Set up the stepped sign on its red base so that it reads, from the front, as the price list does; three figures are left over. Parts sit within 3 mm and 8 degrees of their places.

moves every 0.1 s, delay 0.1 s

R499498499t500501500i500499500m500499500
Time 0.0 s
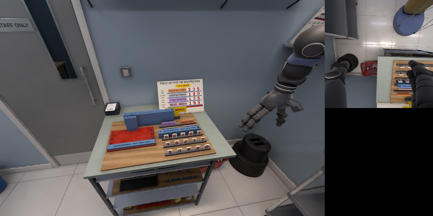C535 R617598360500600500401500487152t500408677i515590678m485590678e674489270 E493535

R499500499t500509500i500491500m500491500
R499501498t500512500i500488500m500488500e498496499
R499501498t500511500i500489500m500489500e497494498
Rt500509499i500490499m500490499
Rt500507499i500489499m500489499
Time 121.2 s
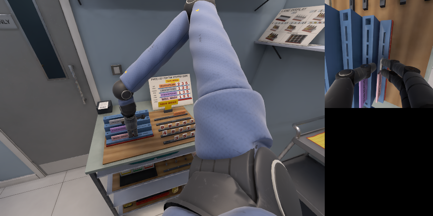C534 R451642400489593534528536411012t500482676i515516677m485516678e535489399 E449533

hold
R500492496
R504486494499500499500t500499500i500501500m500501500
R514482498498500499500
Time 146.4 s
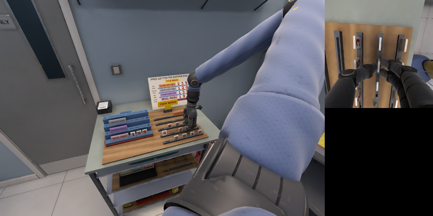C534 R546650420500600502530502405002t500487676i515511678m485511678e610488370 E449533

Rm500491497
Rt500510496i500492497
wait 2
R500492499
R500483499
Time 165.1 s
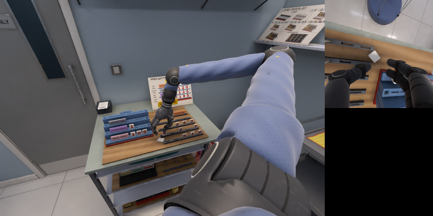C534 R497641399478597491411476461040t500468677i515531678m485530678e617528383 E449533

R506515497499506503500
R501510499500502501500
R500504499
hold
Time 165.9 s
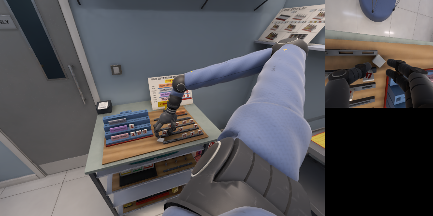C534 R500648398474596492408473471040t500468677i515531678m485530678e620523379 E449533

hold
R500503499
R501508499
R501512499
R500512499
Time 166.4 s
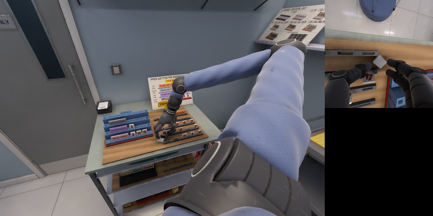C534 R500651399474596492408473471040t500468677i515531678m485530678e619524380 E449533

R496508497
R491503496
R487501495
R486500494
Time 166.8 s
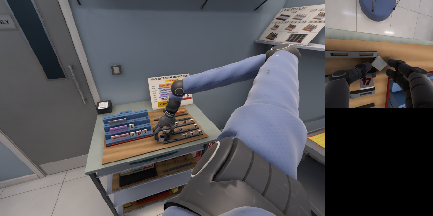C534 R498654398474596492408473471040t500468677i515531678m485530678e618529382 E449533

R485499494
R485500494
R485500494
R485500493
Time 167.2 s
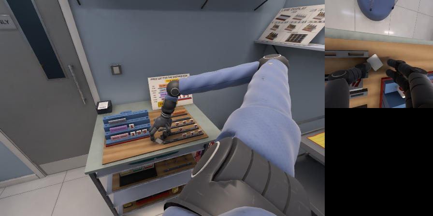C534 R492654396474596493408473471040t500468677i515531678m485530678e616539386 E449533

R485500493
R486499494
R493495496
R501490499
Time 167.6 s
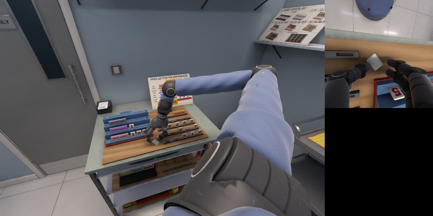C534 R486654394474596492408473471040t500468677i515531678m485530678e614550389 E449533

R506480500
R507472500
R507467501
R507467502
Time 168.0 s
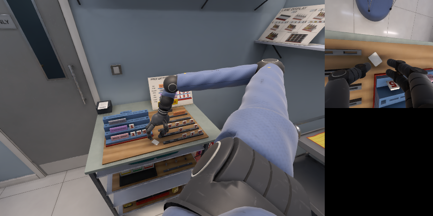C534 R489645395474596493408473471040t500468677i515531678m485530678e616543387 E449533

R505474501
R502484500
R501493499
hold
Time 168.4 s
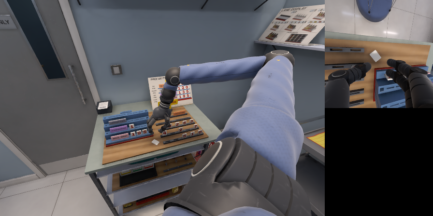C534 R491636396474596493408473471040t500468677i515531678m485530678e618534384 E449533

R500500498
hold
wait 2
Rt500497501i500503501m500503501
Rt500483505i500517504m500517504
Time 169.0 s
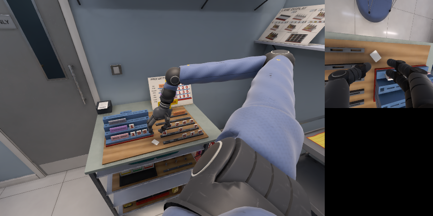C534 R491637395474596492408473471040t500468677i515531678m485530678e618534384 E449533

Rt500466505i500538504m500536504
Rt500452501i500546501m500552500
Rt500456496i500543496m500540497
Rt500473495i500527495m500527495
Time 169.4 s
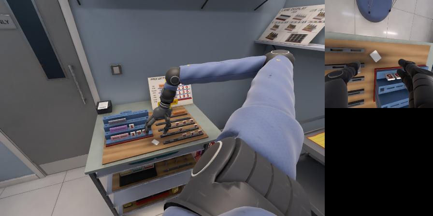C534 R491637395474596492408473471121t500428682i515571683m485572683e618534384 E449533

Rt500487496
Rt500495498m500506498
hold
R500498499
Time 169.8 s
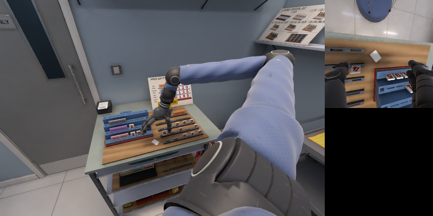C534 R491637395474596492408473471152t500408677i515590678m485590678e618534384 E449533

R500496499
R499494499500499500500
R499494498500497500500
R500495498500495500500t500501500
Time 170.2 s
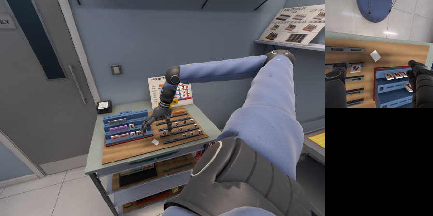C534 R491635396474596492409472470152t500407676i515590678m485590678e618534384 E449533

R500496499500492499500
R499497499500490499500
R499498499501488499500
R499497499501486499500e494514507
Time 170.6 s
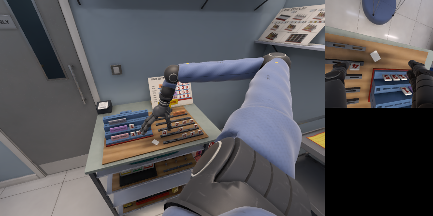C534 R491635396476596489413473459152t500408677i515590678m485590678e617537385 E449533

R498498498501484499500e492514508
R498499498501485499500e492516508
R499500498500489499500
R499499499500493499500e495518505
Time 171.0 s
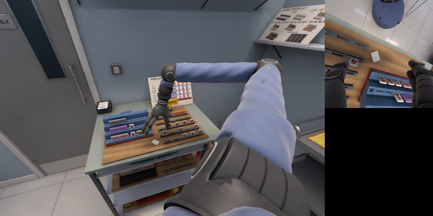C534 R490634395480597485424475440152t500408677i515590678m485590678e614544388 E449533

R499499498501494499500
R500499498501494499500
R500498499500494499500e497495501
R500499499500494499500e497453499
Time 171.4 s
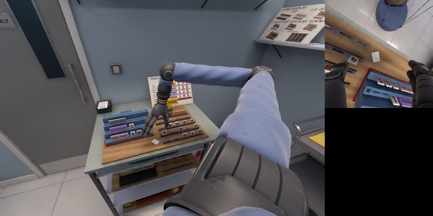C534 R490634395481597484430475434152t500408677i515590678m485590678e612552390 E449533

R499499498501492499500t500507500i500494500m500493500e490432498
R498500498501487499500t500512500i500488500m500488500e484438499
R498499500501483500500t500512500i500489500m500489500e481454501
R499501500501480500500t500509500i500490500m500489500
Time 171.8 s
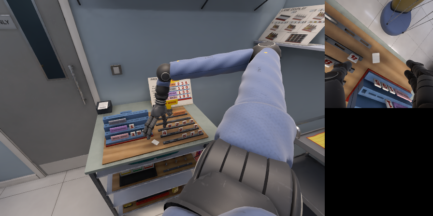C534 R490635395487597482441478422141t500417677i515581679m485581679e607528391 E449533

R499500499501478500500t500507500i500489500m500489500
R500500499502477500500t500506500i500489500m500489500
R499500498502477500500t500506500i500490500m500489500
R499501497502477500500t500506500i500489500m500489500
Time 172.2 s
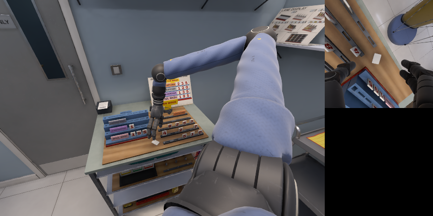C534 R490636395494598481470480407119t500427677i515568679m485568678e597514392 E449533

R499501497502477500500t500507500i500489500m500489500
R499501498502477500500t500508500i500489500m500489500
R499501498502478501500t500508500i500489500m500489500
R499501498501478501500t500509499i500489499m500489498
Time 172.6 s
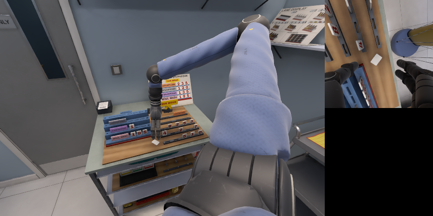C534 R490637395501598482504482402098t500435677i515556678m485555678e587505394 E449533

R500501497501477501500t500509500i500489495m500488493
R500501498502477500500t500509500i500488489m500488488e488498504
R500502497502477501500t500509500i500487483m500487484
R499502498502477501500t500509498i500489486m500490488
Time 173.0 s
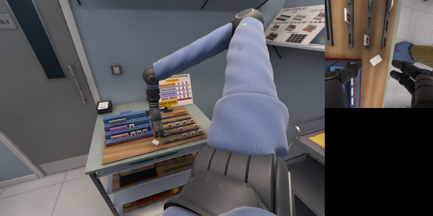C534 R490638394506599485537484408072t500445677i515540671m485539669e581501395 E449533

R499501498502478501500t500511490i500497492m500497493
R499501497502478501500t500512486i500497498m500498498
R500502497502477501500t500512485
R500502498501477501500t500509494i500498500
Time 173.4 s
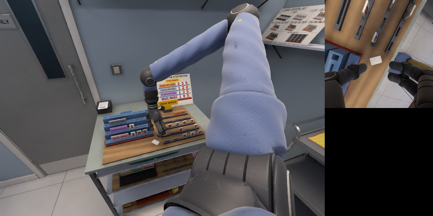C534 R489640394509599490566487426050t500460666i515533660m485533660e575497395 E449533

R500502498501477502500t500500504i500497499m500496499
R499502498501477502500t500497503i500499500m500499500
R499501497501477502500t500501496i500501500
R499501497501478502500t500503494i500501500
